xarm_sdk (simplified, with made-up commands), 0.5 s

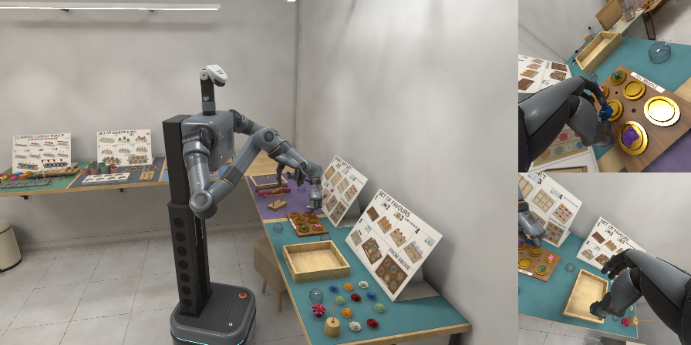R 469 -190 352, -1 -1 -100, 98 20 -1, 63, tips 17 7 124, 27 86 125, 6 86 125, -13 40 66. L 552 133 68, 0 -1 -100, -24 97 -1, 17, tips 17 -22 108, 26 -66 109, 6 -44 72, -13 -40 64. Base. Camera 652 -1449 871, -23 91 -35, 97 24 -1
right.set_servo_cartesian([469.2, -190.4, 352.0, -179.5, 0.7, 101.8])
right.set_gripper_position(554)
right.move_thumb(17.2, 7.2, 123.6)
right.move_index(27.2, 86.3, 124.7)
right.move_middle(5.6, 86.3, 124.8)
right.move_ring(-13.1, 39.9, 66.3)
left.set_servo_cartesian([552.3, 133.4, 67.7, -179.6, 0.0, -165.9])
left.set_gripper_position(149)
left.move_thumb(17.1, -21.8, 107.5)
left.move_index(25.7, -66.2, 109.3)
left.move_middle(5.6, -44.0, 72.2)
left.move_ring(-13.2, -40.1, 63.8)
base.move(0.0, 0.0, 0.0)

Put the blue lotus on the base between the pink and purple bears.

right.set_servo_cartesian([468.8, -190.2, 352.2, -179.5, 0.7, 101.8])
right.move_thumb(17.1, 7.4, 123.6)
right.move_index(27.3, 87.0, 124.7)
right.move_middle(5.6, 85.9, 125.0)
right.move_ring(-13.3, 39.9, 66.4)
left.set_servo_cartesian([559.7, 103.1, 43.7, -179.4, 0.1, -169.3])
left.set_gripper_position(139)
left.move_thumb(17.2, -22.2, 107.3)
left.move_index(25.9, -64.8, 108.9)
left.move_middle(5.6, -44.0, 72.5)
left.move_ring(-13.1, -40.1, 64.1)
